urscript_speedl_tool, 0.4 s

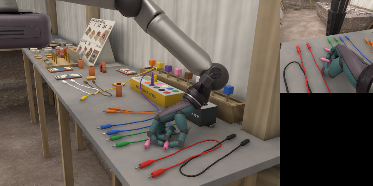R 73 356 626, -9 87 -49, -98 0 19, 4, tips 18 33 106, 18 60 108, 6 43 74, -10 40 66, -21 39 60. Base. Camera 352, 0 31 95, 100 -1 0

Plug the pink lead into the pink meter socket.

speedl(in_tool([0.000, 0.000, 0.000, 0.00, 0.00, 0.00]), a=5)
rq_move(255)
set_thumb([0.002, 0.016, -0.010])
set_index([0.003, -0.017, -0.009])
set_middle([0.000, 0.000, 0.000])
set_ring([0.000, 0.000, 0.000])
set_little([0.000, 0.000, 0.000])
set_base([0.000, 0.000, 0.000])
